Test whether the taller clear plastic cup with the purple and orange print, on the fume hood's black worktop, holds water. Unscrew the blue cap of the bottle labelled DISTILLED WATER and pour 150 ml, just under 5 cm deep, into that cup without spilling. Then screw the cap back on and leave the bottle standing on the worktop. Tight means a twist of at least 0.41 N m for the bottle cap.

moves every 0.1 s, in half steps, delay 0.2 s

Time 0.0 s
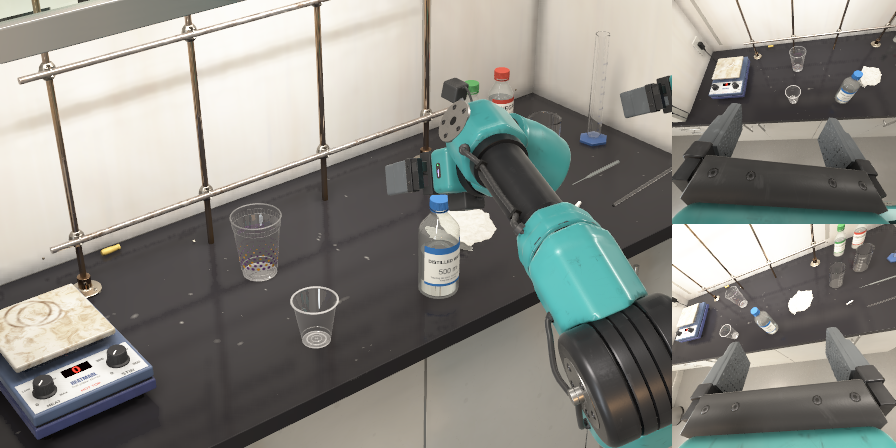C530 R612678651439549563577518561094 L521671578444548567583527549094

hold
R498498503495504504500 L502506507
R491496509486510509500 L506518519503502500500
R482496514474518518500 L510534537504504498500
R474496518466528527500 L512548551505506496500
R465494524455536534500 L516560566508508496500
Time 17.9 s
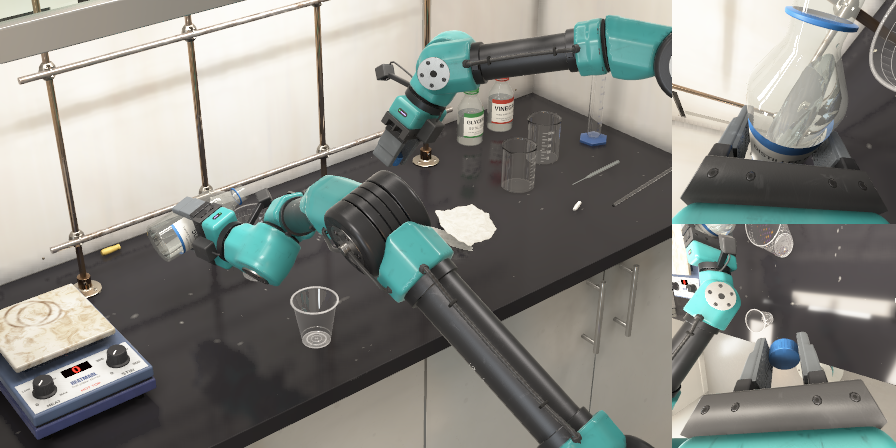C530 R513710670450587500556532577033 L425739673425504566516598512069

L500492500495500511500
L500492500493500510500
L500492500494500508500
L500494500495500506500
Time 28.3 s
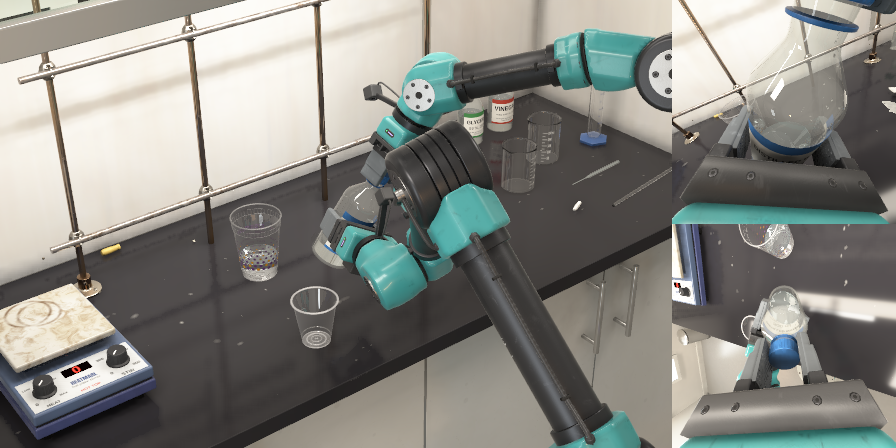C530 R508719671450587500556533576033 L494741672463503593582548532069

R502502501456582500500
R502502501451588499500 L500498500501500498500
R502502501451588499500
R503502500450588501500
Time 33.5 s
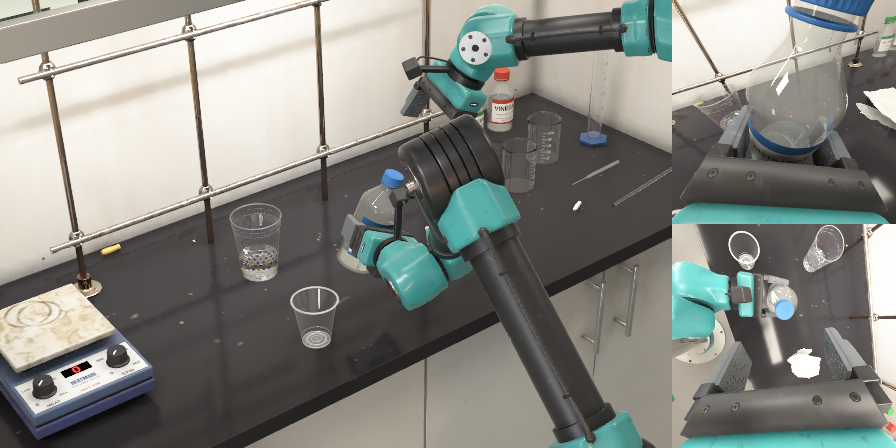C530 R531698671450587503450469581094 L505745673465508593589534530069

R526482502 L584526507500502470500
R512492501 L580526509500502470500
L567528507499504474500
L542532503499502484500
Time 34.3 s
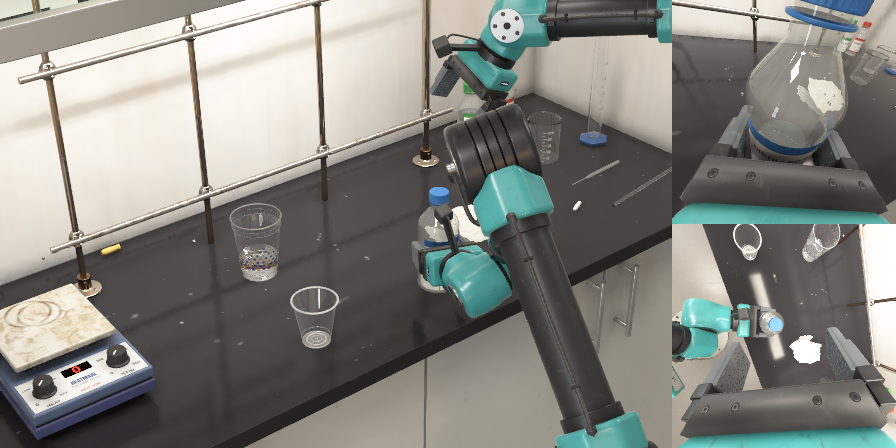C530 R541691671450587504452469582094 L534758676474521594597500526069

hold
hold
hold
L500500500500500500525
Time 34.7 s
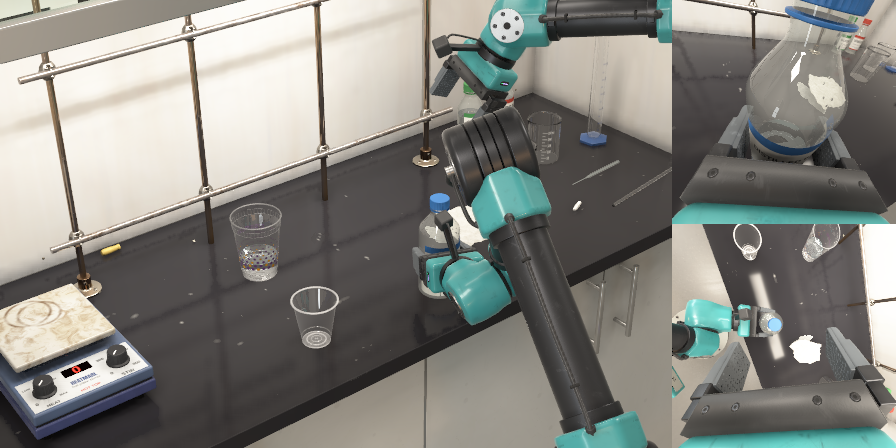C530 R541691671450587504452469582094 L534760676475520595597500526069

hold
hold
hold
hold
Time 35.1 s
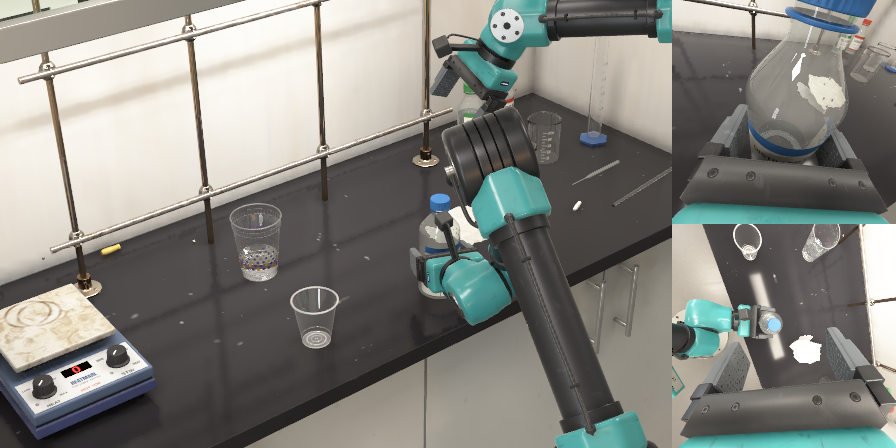C530 R541691671450587504452469582094 L534760676475520595597500526083

hold
L500500497
L502498487
L507494473497500500500
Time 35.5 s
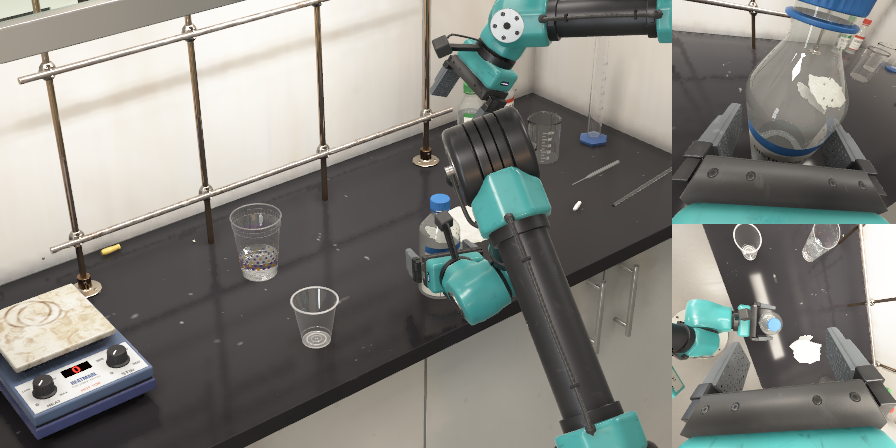C530 R541691671450587504452469582094 L534760676475520595597500526094

L513488455
L515482442498500499500
L517468436496500499500
L518452434491500499500
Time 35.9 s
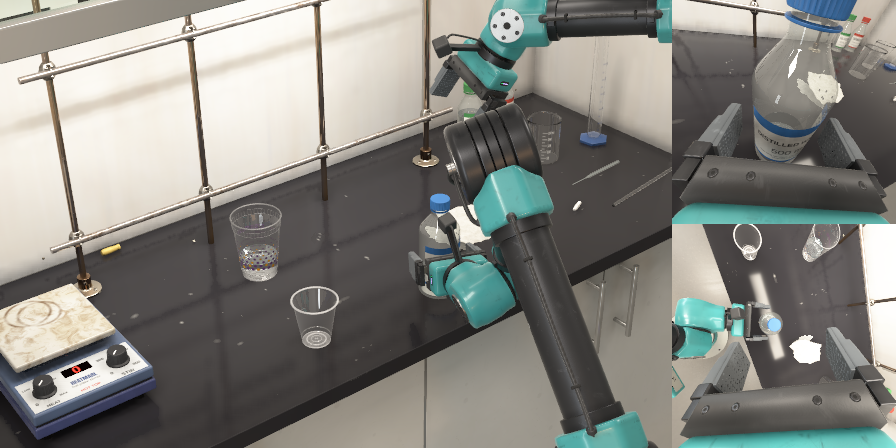C530 R541691671450587504452469582094 L535759670475522594597500526094

L517440436490500497500
L515436442488500496500
L513442452490500497500
L511450461492500497500
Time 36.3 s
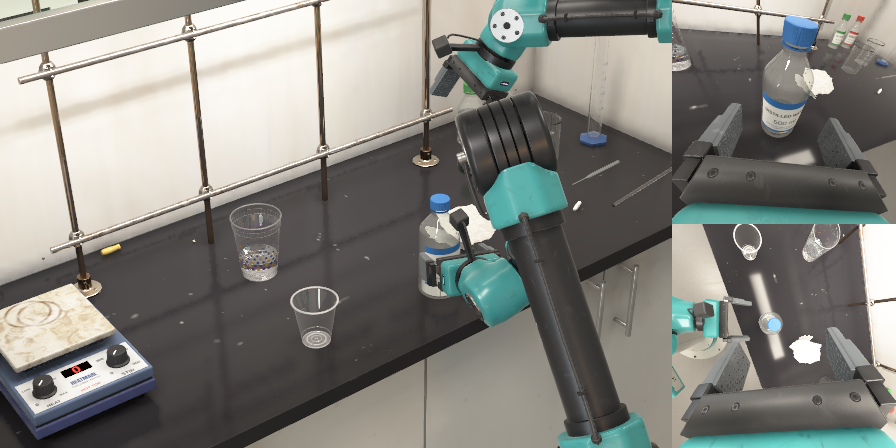C530 R541691671450587504452469582094 L539749656475527593597500526094

L507462470494500498500
L505476479496500499500
hold
L501496498498500499500
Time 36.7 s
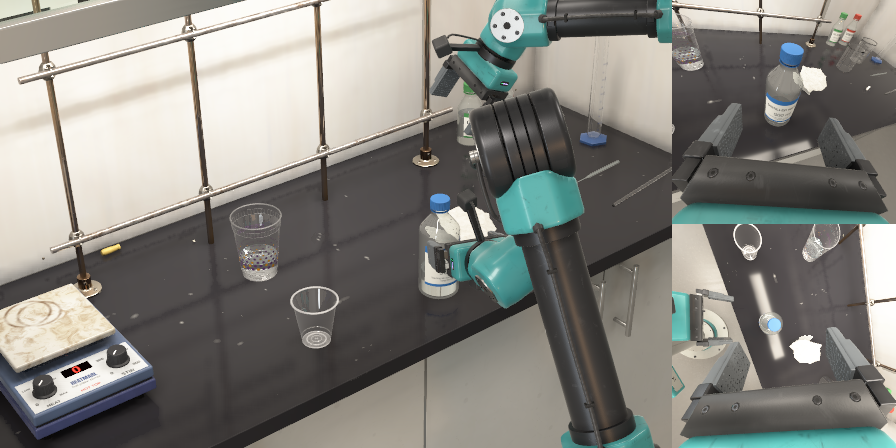C530 R541691671450587504452469582094 L542738647475533591597500526094

hold
hold
hold
hold
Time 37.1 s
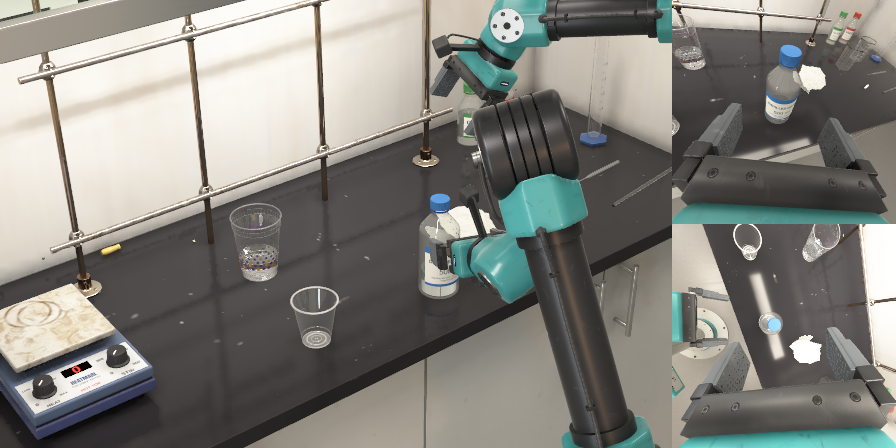C530 R541691671450587504452469582094 L542737645476534591597500526094

hold
hold
hold
hold
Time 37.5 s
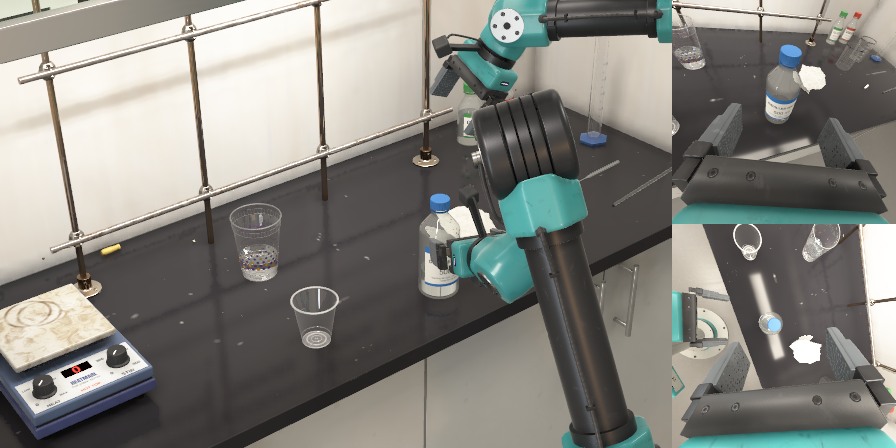C530 R541691671450587504452469582094 L542737645476534591597500526094

hold
hold
hold
hold
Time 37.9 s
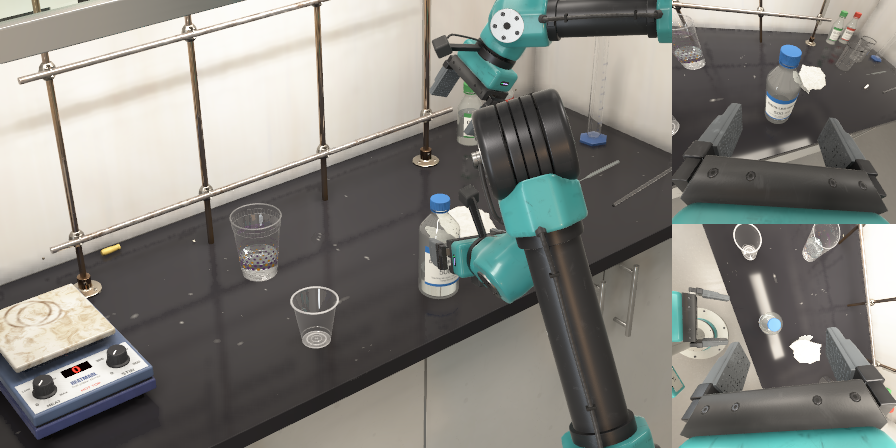C530 R541691671450587504452469582094 L542737645476534591597500526094

hold
hold
hold
hold
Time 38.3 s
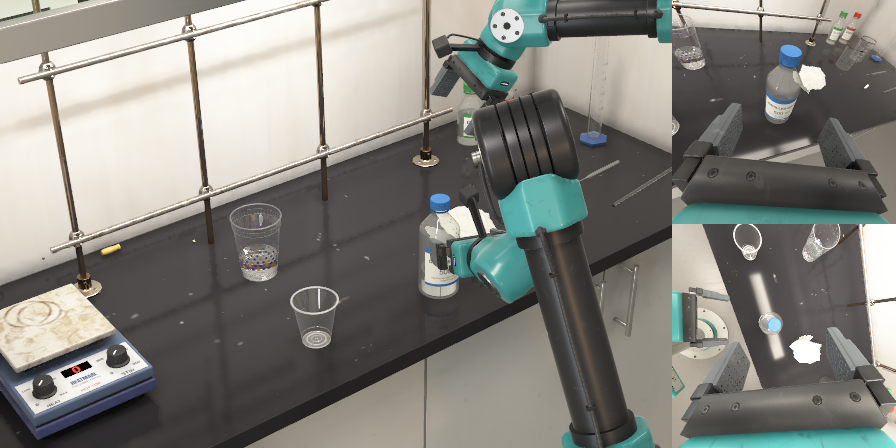C530 R541691671450587504452469582094 L542737645476534591597500526094

done
